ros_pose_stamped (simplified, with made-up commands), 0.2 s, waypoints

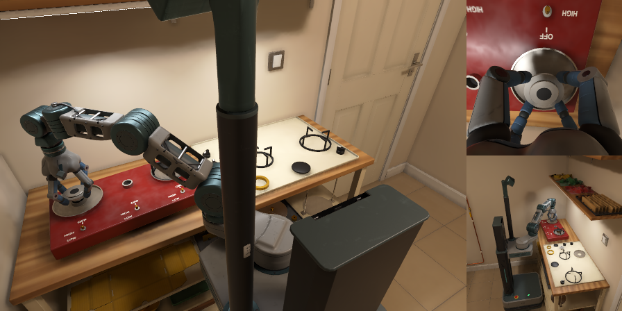R 509 484 109, 0 0 -100, 64 77 0, 68, tips 0 -44 156, 43 0 157, 0 43 157, -43 0 156. Base. Camera -341 304 711, 74 -35 -57, -45 -89 -3
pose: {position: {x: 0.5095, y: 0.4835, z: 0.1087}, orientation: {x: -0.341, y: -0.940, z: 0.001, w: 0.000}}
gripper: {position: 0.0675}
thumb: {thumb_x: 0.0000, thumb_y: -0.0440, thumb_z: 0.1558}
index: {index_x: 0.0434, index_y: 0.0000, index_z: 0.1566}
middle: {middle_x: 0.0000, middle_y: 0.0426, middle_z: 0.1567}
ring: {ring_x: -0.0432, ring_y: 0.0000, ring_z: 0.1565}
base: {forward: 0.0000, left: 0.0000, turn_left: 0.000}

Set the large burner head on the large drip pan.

pose: {position: {x: 0.5096, y: 0.4838, z: 0.0987}, orientation: {x: -0.340, y: -0.940, z: -0.002, w: -0.002}}
gripper: {position: 0.0538}
thumb: {thumb_x: 0.0000, thumb_y: -0.0034, thumb_z: 0.1361}
index: {index_x: -0.0146, index_y: 0.0000, index_z: 0.1178}
middle: {middle_x: 0.0000, middle_y: -0.0164, middle_z: 0.1167}
ring: {ring_x: 0.0147, ring_y: 0.0000, ring_z: 0.1175}
